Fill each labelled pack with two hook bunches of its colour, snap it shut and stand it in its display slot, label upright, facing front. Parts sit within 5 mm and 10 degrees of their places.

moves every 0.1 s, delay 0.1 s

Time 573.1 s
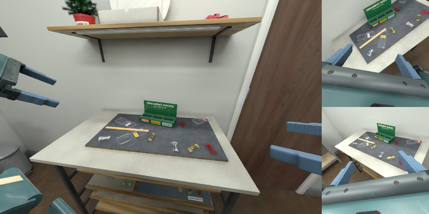C524 R556534292448533579583497556110e623574219 L414525335541564565557537427110e371548257

hold
R500498500 L500498500
R500492500e500492500 L500492500e500492500
R500484500e500484499 L500484500e500484499
R500478500e500478500 L500478500e500478500
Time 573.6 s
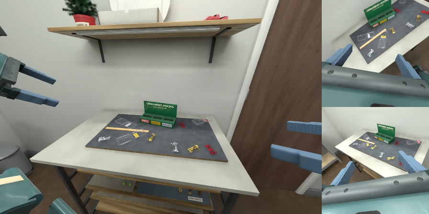C525 R556533292448533579583497556110e623575220 L414524335541564565557537427110e371549257

R500474500e501475503 L500474500e500477503
R500475500e501476503 L500475500e500477504
R500479500e500480501 L500479500e500480501
R500480500e500480500 L500480500e500480499
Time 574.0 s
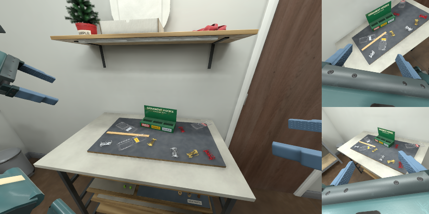C524 R556532292448533579583497556110e623573221 L414523335541564565557537427110e371548258

R500480500e500480500 L500481500e500480499
R500480500e500480500 L500480500e500480500
R500482500e500481499 L500481500e500481499
R500485500e499484497 L500484500e500483498
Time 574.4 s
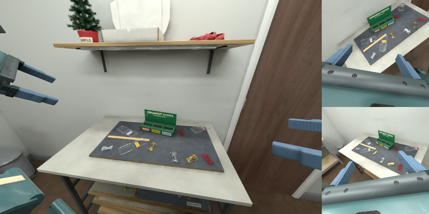C524 R556532292448533579583497556110e623573221 L414523335541564565557537427110e371548258

R500490500e499489495 L500490500e500487495
hold
hold
hold
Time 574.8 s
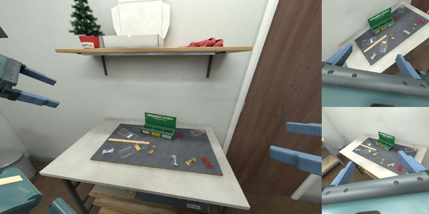C524 R556534292448533579583497556110e623574219 L414525335541564565557537427110e371548257

hold
hold
L512497502498500500460
L527494505497501501460
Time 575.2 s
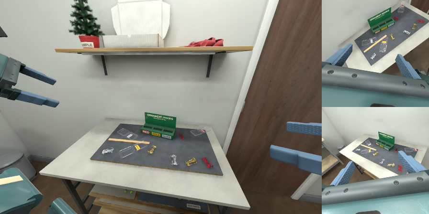C524 R556534292448533579583497556110e623574219 L415525335541564565557537427110e371548257

L544492508495502502460
L554491510493502502468
L556496511493502502500
L553502510493502502500
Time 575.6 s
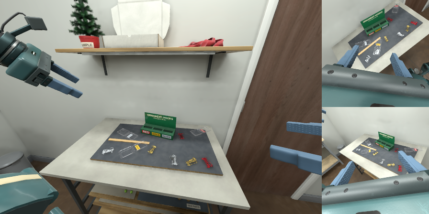C524 R556534292448533579583497556110e623574220 L435521338541571558554532422076e373541275

L553511510493502501500e539508576
L556521510493502501500e538507558
L555531509494501502500e531506539
L550540508494501502500e522508525
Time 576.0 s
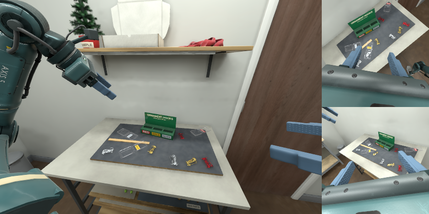C524 R556534292448533579583497556110e623574219 L459528342540577549551525418067e388544307

L545545508494502502500
L543548508495502502500
L542550508495502501500
L542550508495502501500
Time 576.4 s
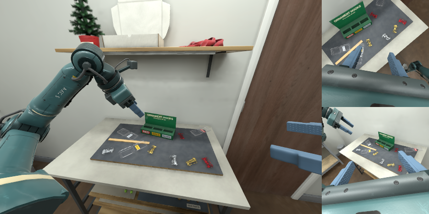C524 R556534292448533579583497556110e623574220 L481551346538583540548519414067e400550319

L542551507495501501500
L541550507495501501500
L541550508495502502500
L541550508495502502500
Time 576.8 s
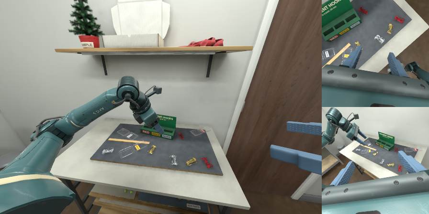C524 R556534292448533579583497556110e623574220 L497571348538586533546514412067e409558324

L541551508495501501500
L541552508495501501500
L541551508495501501500
L540551507495501502500
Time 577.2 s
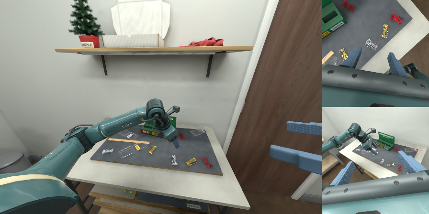C524 R556534292448533579583497556110e623574220 L515593351536590525544508410067e424568328

L539551507495501502500
L539550508495502501500
L534544507496501501500
L526533506497501501500
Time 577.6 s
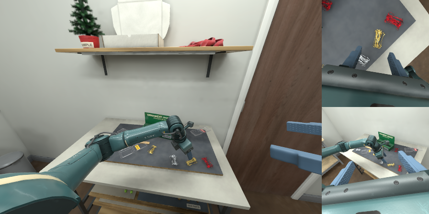C524 R556534292448533579583497556110e623574220 L533615354534592517542502409067e440577329

L516521504
L506509503
hold
hold
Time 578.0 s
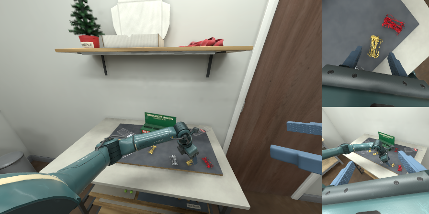C524 R556534292448533579583497556110e623574220 L539623355533593515541500409067e449580328

hold
hold
L500506500
L501513500
L501517500
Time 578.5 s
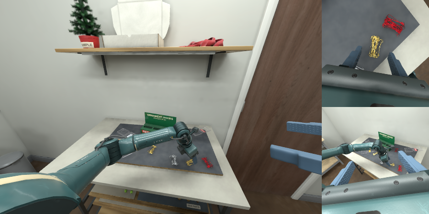C524 R556534292448533579583497556110e623574220 L539623355534593516541500409067e448581328

L501516501
L501517501
L501515501
L500509500
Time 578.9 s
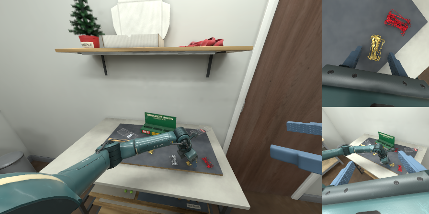C524 R556534292448533579583497556110e623574220 L539631356534593515541500409067e449583326

L500503500
hold
L500502500500500500478
hold
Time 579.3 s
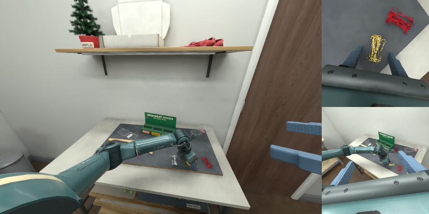C524 R556534292448533579583497556110e623574220 L539633356534593515541500409066e449584326

hold
hold
hold
hold
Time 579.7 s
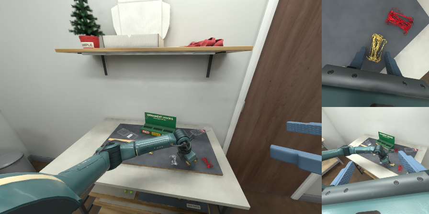C524 R556534292448533579583497556110e623574220 L539633356534593515541500409048e449584326

L500502500500500501496
hold
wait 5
R503511505496501499460 L499490500
R507523510492503497460 L496478501500499500500
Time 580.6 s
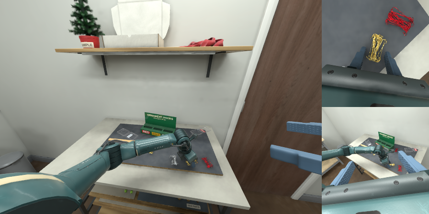C524 R556534292448533579583497556110e623574220 L540633356534593515541500409047e449584326

R512537516488505495460 L483471504
R515548519485507493465 L466474506499498500500
R516554521483507492500 L451481509499497500500
R516556522482507492500 L442487510500497500500
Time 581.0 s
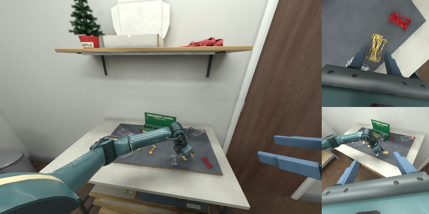C524 R562552299458553574587501549079e622575220 L529621358533593516543500410047e436579327

R516556520483507493500 L439491510500497500500
R516557519484508493500 L439493510500496500500
R515557518485507493500 L439496510500496500500
R515557517485506493500 L438498511500497500500
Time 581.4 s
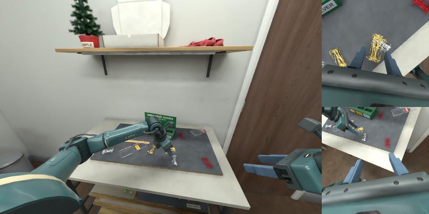C524 R568573307470571563592503540066e621577223 L506618362533593518548500412047e419576324

R514556516485506493500 L439499511499497500500
R514556516486507493500 L439501511499496500500
R513555515487506494500 L439503511500496501500
R513553514487505494500 L438504511500496501500
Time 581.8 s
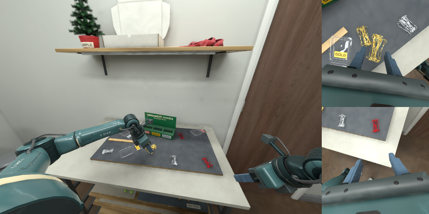C524 R575598315483586548595502530066e617582229 L479617366532593519552499415047e399568314

R510541511490504495500 L440506510500497500500
R507528507493503497500 L443508510500497500500
R503515503497502498500 L453507508500497500500
R501505501499501499500 L467505505
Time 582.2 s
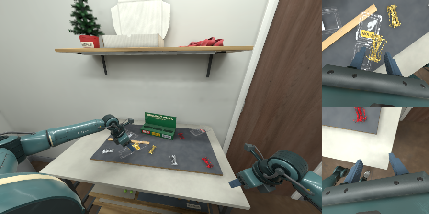C524 R580618320492594533597500524066e612586235 L450620372530593521557500418047e385556302

L484502502
L495501501
hold
hold
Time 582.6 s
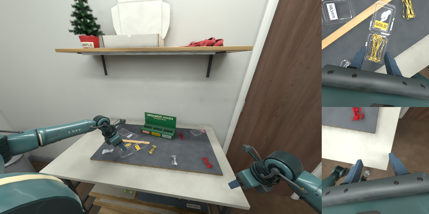C524 R580618320492594533597500523066e612586236 L443621373530593521558500418047e384555301

hold
hold
L500507498500501500500
L500514497
L499514497500501500500
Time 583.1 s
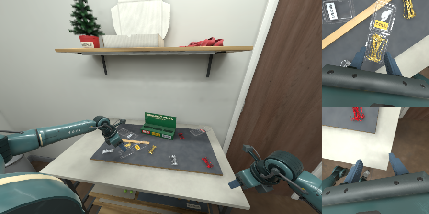C524 R580618320492594533597500523066e612586236 L443622372530593521557500418047e384555301

L500510499
L500509500500501500500
L500508500500501500510
hold
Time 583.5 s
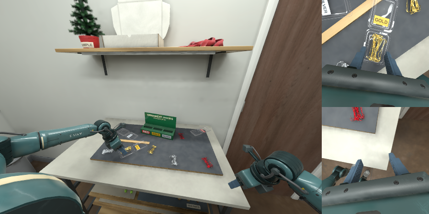C524 R580618320492594533597500523066e612586236 L443627372531593520556500417047e385556301

L500501500
hold
hold
hold
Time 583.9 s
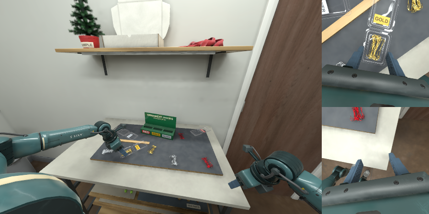C524 R580618320492594533597500523066e612586235 L443629372531593520556500417057e385557302

L501489500
L504478500500498500509
L520474503500492500500
L537478505500486500500
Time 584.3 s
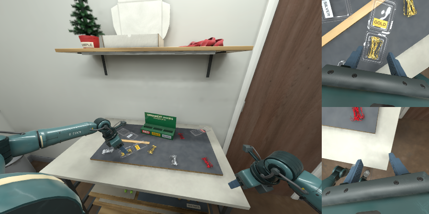C524 R580618320492594533597500523066e612586236 L445623372530593521558500419066e384555301

L550489507500482501500
L556498508499479501500e533527530
L557505507499478500500e541529531
L552509507500480500500e542528526
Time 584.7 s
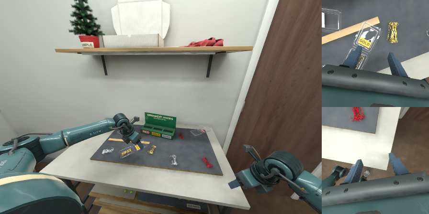C524 R580618320492594533597500523066e612586235 L467619375522593528578500438066e394564311

R500500500 L542511505500484500500
L529509503500489500500
L515505501500494500500
hold
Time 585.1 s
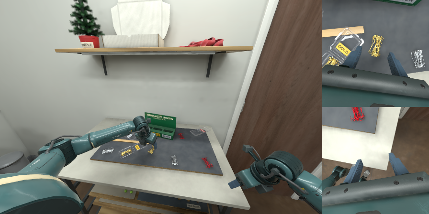C524 R580618320492594533597500523066e612586235 L483623376516593532590500456066e410574320

hold
hold
L500510501500502500489
L500519502500503500500
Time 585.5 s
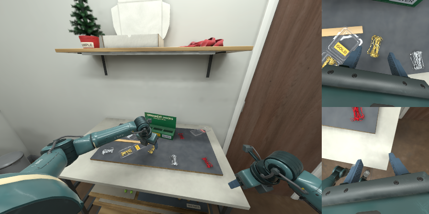C524 R580618320492594533597500523066e612586236 L484623377515593532590500456066e411575320

L500523502500504500500
L500520502500504500500
L499513501
L500504500
